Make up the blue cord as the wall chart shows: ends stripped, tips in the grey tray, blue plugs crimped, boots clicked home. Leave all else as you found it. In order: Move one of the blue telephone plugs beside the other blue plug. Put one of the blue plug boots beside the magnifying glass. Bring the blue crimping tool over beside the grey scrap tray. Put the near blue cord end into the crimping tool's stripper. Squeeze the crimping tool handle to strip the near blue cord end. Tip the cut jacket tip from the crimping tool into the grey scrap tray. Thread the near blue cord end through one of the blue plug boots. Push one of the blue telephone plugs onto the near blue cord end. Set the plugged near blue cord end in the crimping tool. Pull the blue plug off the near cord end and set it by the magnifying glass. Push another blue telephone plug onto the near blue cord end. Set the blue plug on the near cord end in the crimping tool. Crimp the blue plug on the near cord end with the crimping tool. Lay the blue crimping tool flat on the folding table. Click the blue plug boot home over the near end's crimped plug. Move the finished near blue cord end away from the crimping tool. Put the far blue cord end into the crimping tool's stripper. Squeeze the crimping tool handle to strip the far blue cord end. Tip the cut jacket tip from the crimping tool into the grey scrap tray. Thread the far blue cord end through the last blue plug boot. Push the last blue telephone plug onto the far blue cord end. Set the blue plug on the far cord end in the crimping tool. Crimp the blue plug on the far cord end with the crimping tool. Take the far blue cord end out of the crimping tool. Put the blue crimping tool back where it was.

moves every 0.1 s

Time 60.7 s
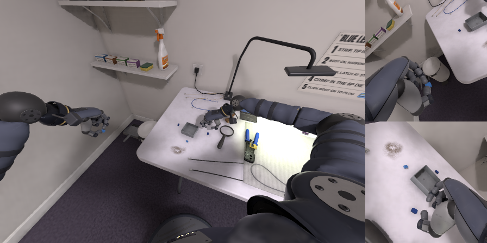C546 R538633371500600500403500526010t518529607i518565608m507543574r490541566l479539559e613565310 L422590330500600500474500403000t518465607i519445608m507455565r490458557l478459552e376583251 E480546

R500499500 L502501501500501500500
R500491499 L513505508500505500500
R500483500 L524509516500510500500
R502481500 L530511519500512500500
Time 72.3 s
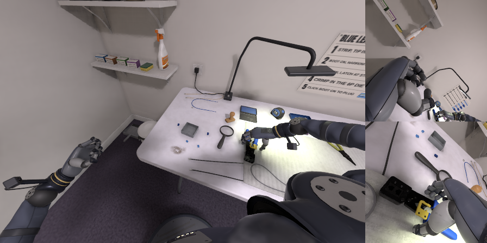C546 R595640346500600500411500546075t515502625i521592625m504592625r488593622l472592608e632546275 L425594312595475517520513403010t517471606i518435608m507457574r490460566l479461559e395615203 E480546

L486503493498498482500e535523497
L487503493498498481500e536521498
L487502493498499481500e536519500
L487502494498499483500e533516502
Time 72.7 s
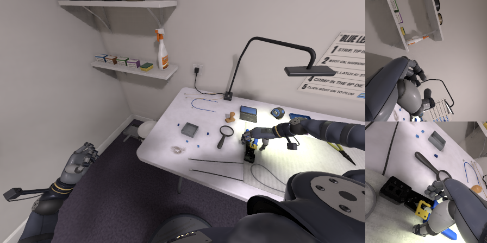C546 R595640346500600500411500546075t515502625i521592625m504592625r488593622l472592608e632546275 L418595309584450520525504403010t517471606i518435608m507457574r490460566l479461559e411625202 E480546

L492502496499499490500e521509501
L498500498500500496500
hold
hold
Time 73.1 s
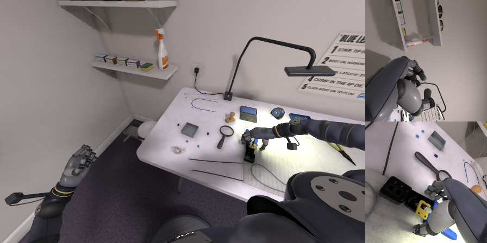C546 R595640346500600500411500546075t515502625i521592625m504592625r488593622l472592608e632546275 L416595308579443521526500403010t517471606i518435608m507457574r490460566l479461559e416627202 E480546

Rt500503500i500496500m500496500r500496500l500496501
Rt500504500i500495500m500495500r500495500l500495501
Ri500495500m500495500r500499500l500495501
Rt500504500i500495500m500495500r500501500l500499499
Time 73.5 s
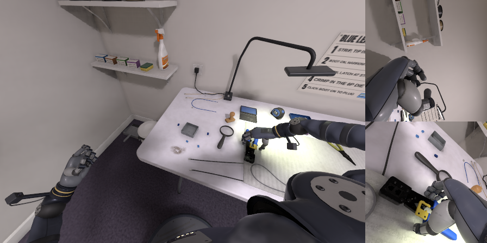C546 R594640346500600500411500546067t515505625i521587625m504587625r488591622l473584611e632546275 L416595308579443521526500403010t517471606i518435608m507457574r490460566l479461559e416627202 E480546

Rt500504500i500495500m500495500l499502499
Ri500495500m500495500l499503498
Rt500504500i500495500m500495500l499504498
Rt500504500i500495500m500500499l499504498
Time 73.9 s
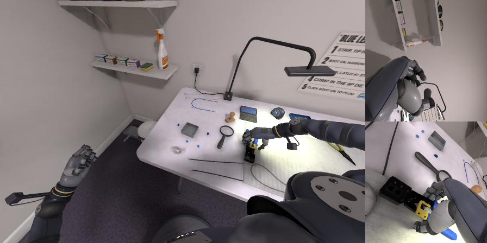C546 R594640346500600500411500546057t515509625i521581625m504582625r487592622l473582611e632546275 L416595308579443521526500403010t517471606i518435608m507457574r490460566l479461559e416627202 E480546

Rt500504500i500495500m500501500l499508498
Rt500504500i500500499 L500500500
Rt500504500i500501500
Rt500504500
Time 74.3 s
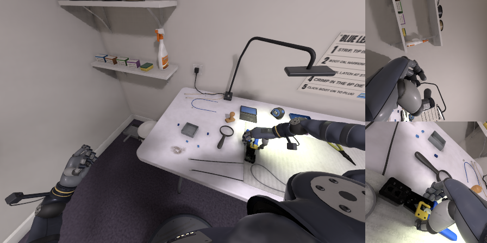C546 R595640346500600500411500546052t515515625i521580625m504583625r487592622l472590609e631547275 L416595308579443521526500403010t517471606i518435608m507457574r490460566l479461559e416627202 E480546

Rt500504500
Rt500505499i500497500m500498500r500499500
Rt501521496i500488499m500494499r500497500
Rt503535490i499481497m500490498r500495500l500499500
Rt504537487i499478495m500489497r500494500
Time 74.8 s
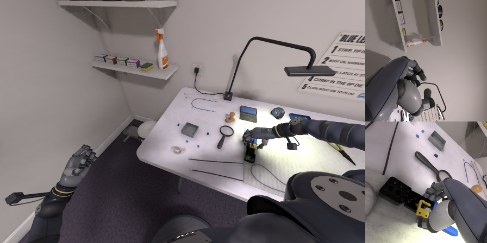C546 R594640346500600500411500546041t514523624i521578626m504581625r488589622l472590609e631547275 L416595308579443521526500403010t517471606i518435608m507457574r490460566l479461559e416627202 E480546

Rt504534487i499474494m500486497r500493500l500498501
Rt504529489i499472493m500485497r500494500l500497501
Rm501485497r500494500l500498501
Rt503530488m501487497
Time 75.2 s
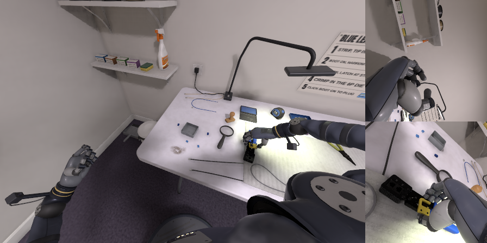C546 R594640346500600500411500546033t516527623i520575625m504576625r487583622l472587610e631547275 L416595308579443521526500403010t517471606i518435608m507457574r490460566l479461559e416627202 E480546

hold
Rt502532487i500475493m500489497r500496499l500501500
hold
R500498500
hold
hold
Rt501532488
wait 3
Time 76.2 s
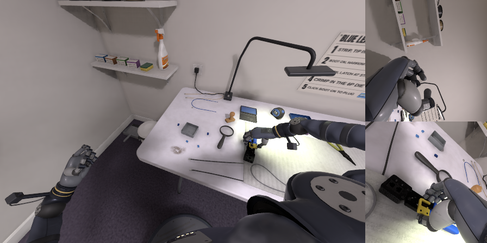C546 R595640346500600500411500546033t516527623i521575625m504576625r487582621l472587610e631546275 L416595308579443521526500403010t517471606i518435608m507457574r490460566l479461559e416627202 E480546

hold
hold
Rt500532487m501489497r501496500
hold
R500497500
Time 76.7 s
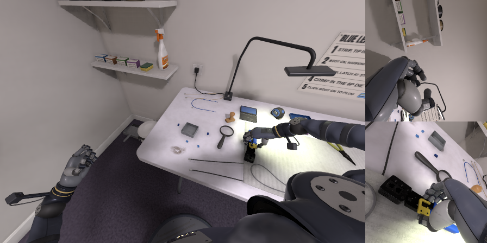C546 R595640346500600500411500546033t515527623i521575626m504576625r488583621l472587610e631546275 L416595308579443521526500403010t517471606i518435608m507457574r490460566l479461559e416627202 E480546

R500492500
R500488500
R499487500
R499484499
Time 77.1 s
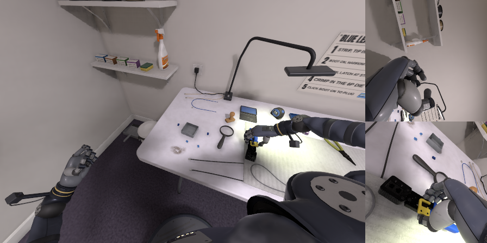C546 R594635346500600500411500546033t515527623i521575626m504576625r488583621l472587610e632545273 L416595308579443521526500403010t517471606i518435608m507457574r490460566l479461559e416627202 E480546

R500475499
R499470500
R495472500
R488477501500501500500
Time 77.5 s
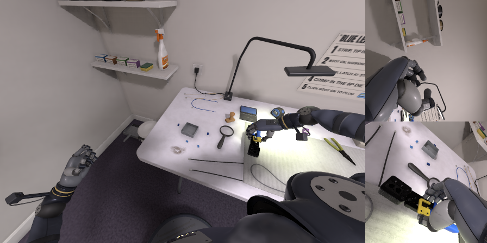C546 R593624346500600500412500547033t515527623i521575626m504576625r488583621l472587610e632543269 L416595308579443521526500403010t517471606i518435608m507457574r490460566l479461559e416627202 E480546

R475484502
R464491502500502500500
R457496503500502501500
R455499503500502501500
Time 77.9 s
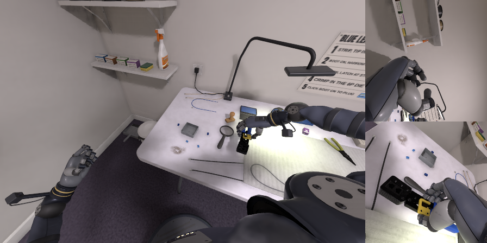C546 R577621348500600500413500549033t515527623i521575626m504576625r488583621l472587610e632542272 L416595308579443521526500403010t517471606i518435608m507457574r490460566l479461559e416627202 E480546

R453500503500502500500
R453499503500502500500t502531488
R454499503500503500500
R454499503
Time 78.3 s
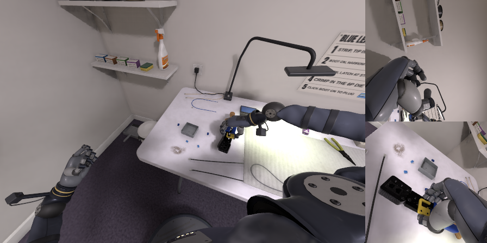C546 R557621349501600499415501552033t515527623i521575626m504576625r488583621l472587610e630547282 L416595308579443521526500403010t517471606i518435608m507457574r490460566l479461559e416627202 E480546

R454499503500502501500
R454499504501503501500
R454499503
R454499503500502500500
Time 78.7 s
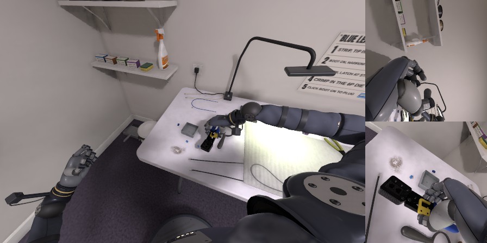C546 R537622351500600500416500555033t515527623i521575626m504576625r488583621l472587610e625556295 L416595308579443521526500403010t517471606i518435608m507457574r490460566l479461559e416627202 E480546

R454499503500503500500e478521534
R454499503e475519534
R454499503500502500500e471519534
R454500503500503500500
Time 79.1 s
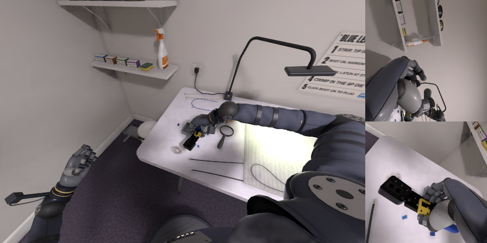C546 R517622352500600499418501558033t515527623i521575626m504576625r488583621l472587610e614565310 L416595308579443521526500403010t517471606i518435608m507457574r490460566l479461559e416627202 E480546

R454499503
R454499503501502501500
R454499503501502501500
R454499503500502500500
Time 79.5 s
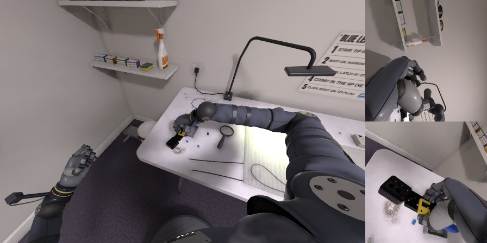C546 R497622354500600500420500560033t515527623i521575626m504576625r488583621l472587610e598573322 L416595308579443521526500403010t517471606i518435608m507457574r490460566l479461559e416627202 E480546

R454499503500502500500t503531488r499496500
R454499503500502500500e457508520
R455499502501502500500e456506517
R456500502501502500500e457506514
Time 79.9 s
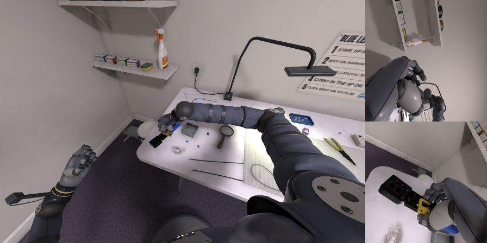C546 R477623355500600500422501563033t515527623i521575626m504576625r487583622l472587610e578578331 L416595308579443521526500403010t517471606i518435608m507457574r490460566l479461559e416627202 E480546

R458503502500502501500e459507510
R466507503500502501500
R479514502
R491520500
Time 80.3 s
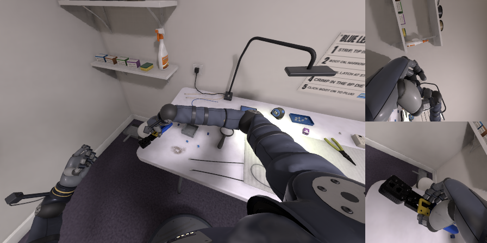C546 R464628356500600499424501565033t515527623i521575626m504576625r487582622l472587610e564581334 L416595308579443521526500403010t517471606i518435608m507457574r490460566l479461559e417627202 E480546

R498524499
R501524499
R501519500
R500512500
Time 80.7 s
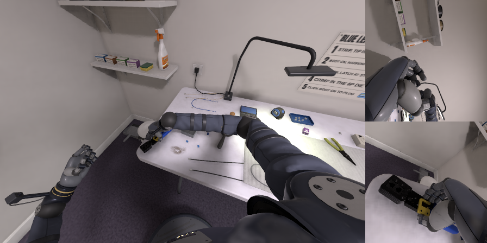C546 R464637356500600499424500565033t515527623i521575626m504576625r487582622l472587610e563586331 L416595308579443521526500403010t517471606i518435608m507457574r490460566l479461559e416627202 E480546

hold
hold
hold
hold
R501501499
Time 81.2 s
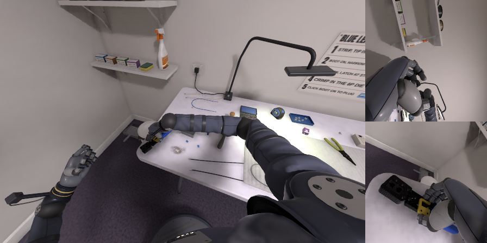C546 R464638356500600500424500565033t515527623i521575626m504576625r487582622l472587610e563587331 L416595308579443521526500403010t517471606i518435608m507457574r490460566l479461559e416627202 E480546

R502503499
R503504499
R502503499
R501501499
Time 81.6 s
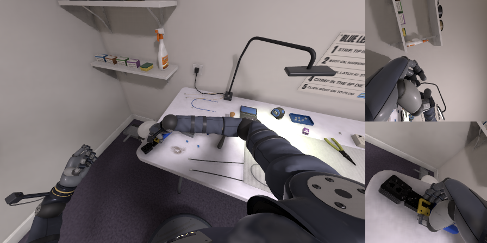C546 R465640356500600500424500565033t515527623i521575626m504576625r487582622l472587610e564588331 L416595308579443521526500403010t517471606i518435608m507457574r490460566l479461559e416627202 E480546

hold
hold
R500500500t501516495i499487497m500494498r500498500
Rt500499500i500499500m500499500r500499500
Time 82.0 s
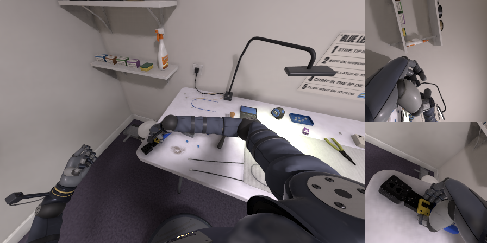C546 R465640356500600500424500565035t516525623i521575625m504576625r487582622l472587610e564588331 L416595308579443521526500403010t517471606i518435608m507457574r490460566l479461559e416627202 E480546

R500499499t500499500i500502500m500502500r500502500l500501500
Rt499500500i500503500m500503500r500503500l500503499
Rt499502500i500503500m500503500r500504500l500504499
Rt499494500i500506500m500506500r500507500l500508497
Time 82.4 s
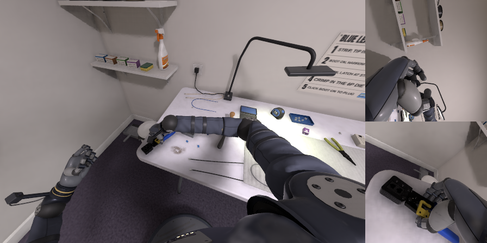C546 R465640356500600500424500565046t516519624i521580626m504581625r487587622l472591609e564588331 L416595308579443521526500403010t517471606i518435608m507457574r490460566l479461559e416627202 E480546

Rt499483500i500515500m500516500r500515500l500512495
Rt499479499r500512500l500511495
Rt500487499i500506499m500507499r500505500l500506497
Rt500497500m500498500r500497500l500501499
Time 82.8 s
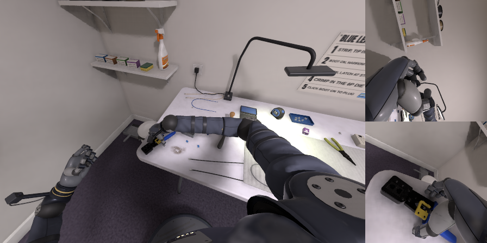C546 R465640356500600500424500565078t515500624i521593625m504595625r487599622l472602604e564588331 L416595308579443521526500403010t517471606i518435608m507457574r490460566l479461559e416627202 E480546

Ri500499500m500497500r500494500l500498501
Rr500494500l500497502
Rl500496502
Rl500495502
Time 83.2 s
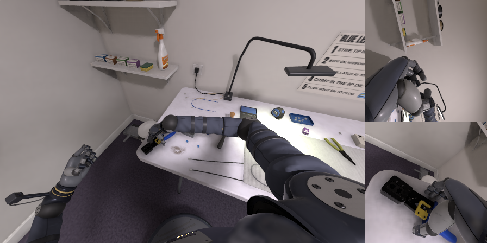C546 R465640356500600500424500565076t515501624i521592626m504592625r487593622l473596607e564588331 L416595308579443521526500403010t517471606i518435608m507457574r490460566l479461559e416627202 E480546

Rl500496502
hold
hold
R500501500
hold
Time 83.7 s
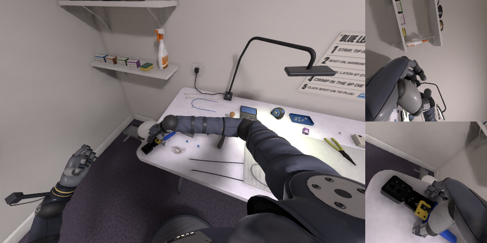C546 R465640356500600500424500565075t515501624i521592626m504592625r487593622l472594608e564588331 L416595308579443521526500403010t517471606i518435608m507457574r490460566l479461559e416627202 E480546

hold
hold
R501490500
R501479500e501489505
R500471500e500484507
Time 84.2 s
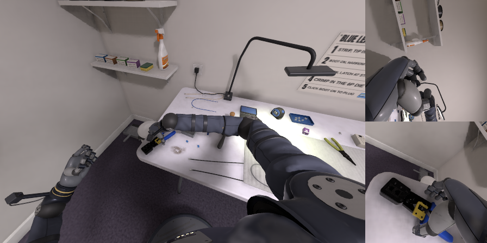C546 R465636356499600500424500565075t515501624i521592626m504592625r487593622l472594608e564586331 L416595308579443521526500403010t517471606i518435608m507457574r490460566l479461559e416627202 E480546

R500468500
R500466501
R500468500
R500480500
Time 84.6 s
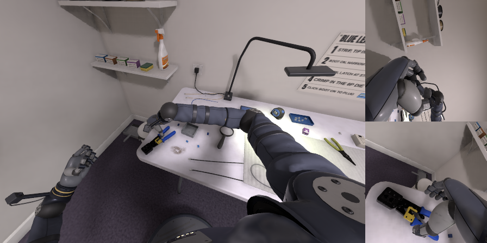C546 R465622356499600500424500565075t515501624i521592626m504592625r487593622l472594608e564580334 L416595308579443521526500403010t517471606i518435608m507457574r490460566l479461559e416627202 E480546

hold
hold
R500500500
hold
Rt500499500i499502500m500494499r500498500
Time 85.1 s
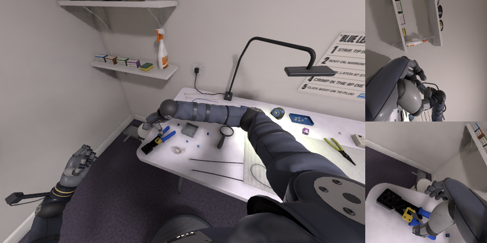C546 R465620356500600500424500565075t515501624i521592626m504592625r487593622l472594608e564579334 L416595308579443521526500403010t517471606i518435608m507457574r490460566l479461559e416627202 E480546

Rt500495500i497506500m500474491r500482497l501492502
Rt500490500i495510499m501460473r501461482l504468500
Rt500489499i495510498m502463458r503454459l507448479
Rt500492498m502481464r503471454l505458456
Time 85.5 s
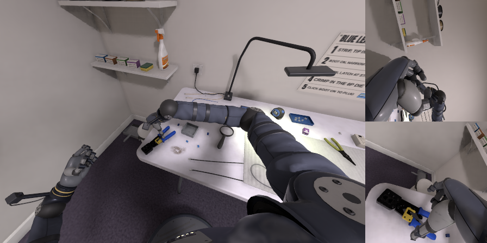C546 R465620356500600500424500565070t515490624i516604624m506547588r489544590l478546596e564579334 L416595308579443521526500403010t517471606i518435608m507457574r490460566l479461559e416627202 E480546

Ri499503499m501493479r502489470l502483458
Rm500499492
Rm500499496r500500498l500502493
Rr500500495l500500496
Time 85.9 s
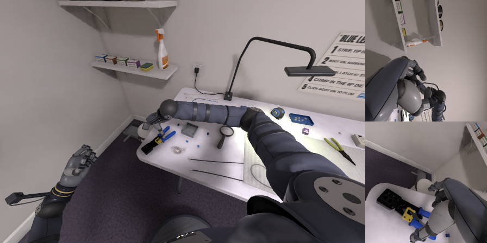C546 R465620356500600500424500565072t515487623i515606624m506544575r490540570l479539562e564579334 L416595308579443521526500403010t517471606i518435608m507457574r490460566l479461559e416627202 E480546

hold
Rr500500497 Lt501503504i499496505
Lt501513514i497484515
Lt500525517i497469516
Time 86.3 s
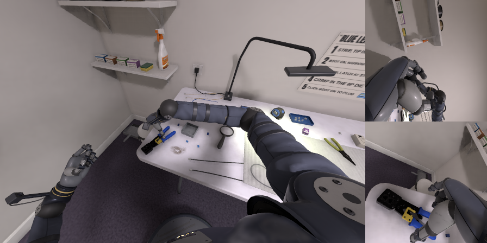C546 R465620356500600500424500565072t515487623i515606624m506543574r490540566l478539560e564579334 L416595308579443521526500403025t518480617i515423621m507457574r490460566l479461559e416627202 E480546

Lt499533511i499467507
Lt499527503i501479500
Lt498515499
Lt498506499
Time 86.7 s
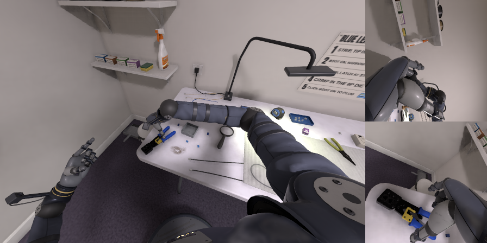C546 R465620356500600500424500565072t515487623i515606624m506543574r490540566l478539560e564579334 L416595308579443521526500403070t517511624i515395624m507457574r490460566l479461559e416627202 E480546

hold
hold
hold
R518499513500507500500t500512502i500488502 Lt500489501i500505501
